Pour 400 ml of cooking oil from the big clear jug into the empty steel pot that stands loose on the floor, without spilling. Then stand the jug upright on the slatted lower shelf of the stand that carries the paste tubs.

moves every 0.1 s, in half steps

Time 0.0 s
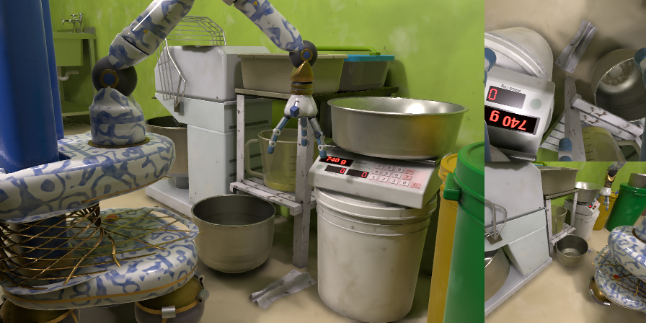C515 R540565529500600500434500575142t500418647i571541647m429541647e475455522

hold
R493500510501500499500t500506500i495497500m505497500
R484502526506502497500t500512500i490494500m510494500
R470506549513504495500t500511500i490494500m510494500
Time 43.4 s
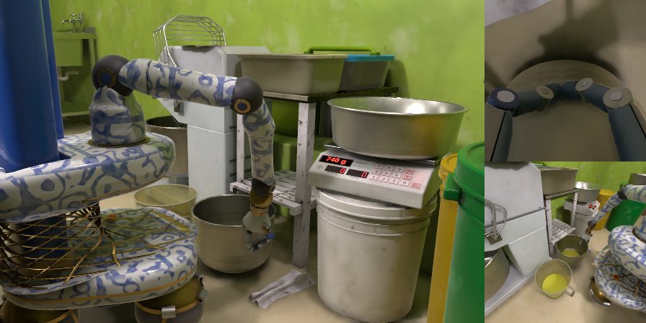C515 R510660565488596523401487504001t500489643i508499642m495504646e502528514

R499494501506500503500
R499492504507500504500t499514492i480506491m525481475
R500490503510500504500
R499490501510498504500t499513492i480507491m525480474
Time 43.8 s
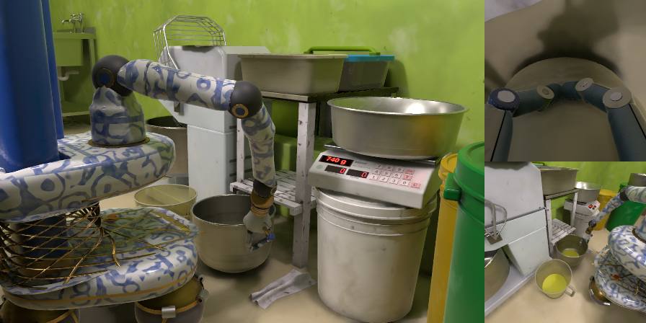C515 R509659565486595528401484503001t500490643i508499642m494504646e501530509

R499490501511500505500i480508492m526479474
R500490500511500505500
R500490500511500505500t499513493i480510492m526479473
R501486501511498505500
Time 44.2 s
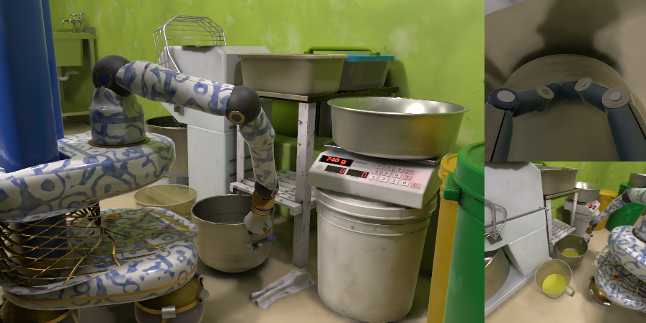C515 R509659565484594531402482503002t500489643i508498642m494503646e500533504

R499486501513500507500t499513492i480512492m526479472
R499486501513500507500
hold
R496490499
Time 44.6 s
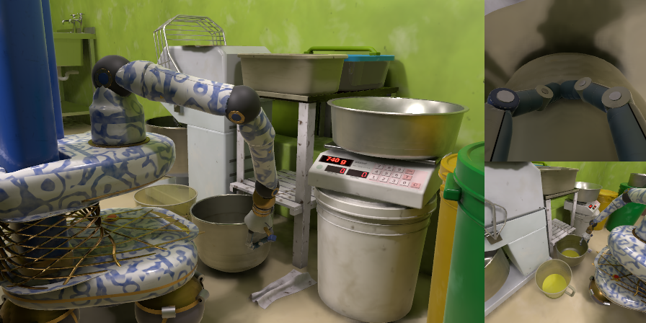C515 R510658566485594532402483503002t500488644i509497642m494503646e500532504

Rt499514492i480514493m526479472
hold
hold
Rt499514492i481514494m526478472
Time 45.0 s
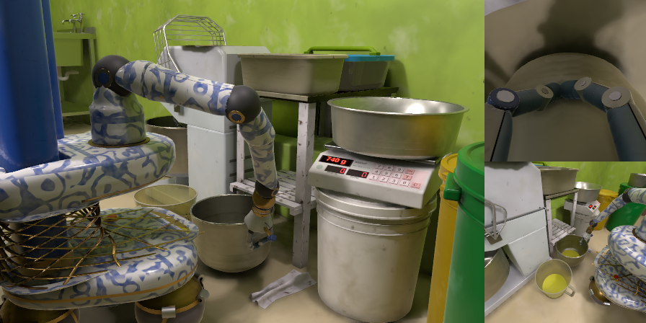C515 R510658565485594532402483503002t500488644i509497642m494503646e500532504

Rt499514492m526478471
Rt499514492i482514494
Rt499514492
Rt498514492m526477471
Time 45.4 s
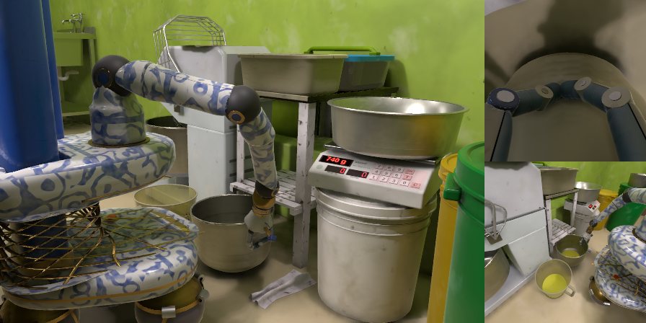C515 R510658565485593532402483503002t500488644i509497642m494502646e500532504

Rt498514492
R494490497t498514492i483514495
R491490495t498514492m526477470
R487490490t498514492
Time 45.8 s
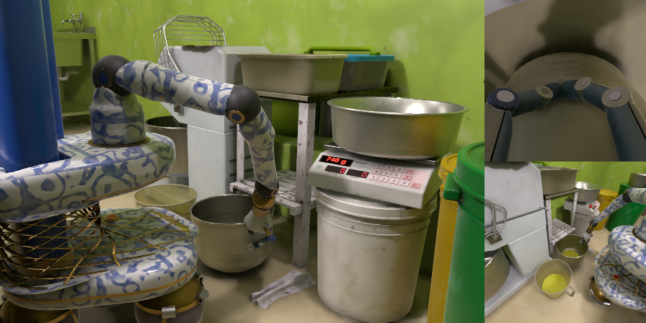C515 R510658565485594532402483503002t500488644i509497642m494502646e500532504

R484490488t498514492
R480488484t498514492
R477478478517498511500t498515492i484515496
R474476475t498515492
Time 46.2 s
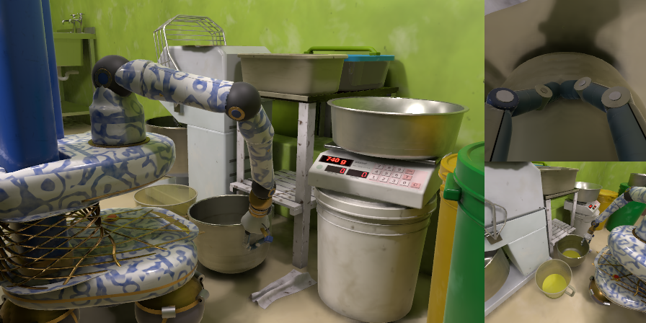C515 R507657562484593533402483503004t500486645i509497642m493500646e499530501

R474478475t500518489i479496486m527488478
R470482477516496512500
R471478475519494512500
R474474475513492510500i482501490m523484479
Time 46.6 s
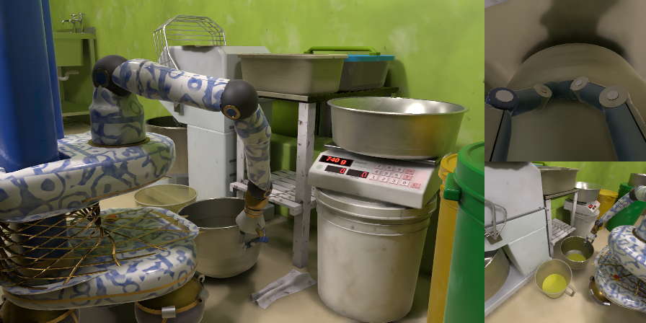C515 R502653557482591537402481500003t500486645i507494640m497504645e497529492

R481462479504490504500
R488448483499488501500i482500489m522480479
R494436486493486499500
R498424493490484496500m523480477
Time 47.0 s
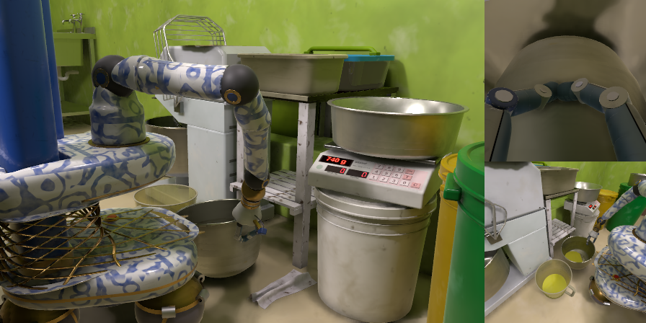C515 R500645554482593532402482495003t500487644i506495640m494504647e498517494

R501420499488484492500
R503414503487484490500t500517490m526481475
R504412504483486489500
R502410507483488489500
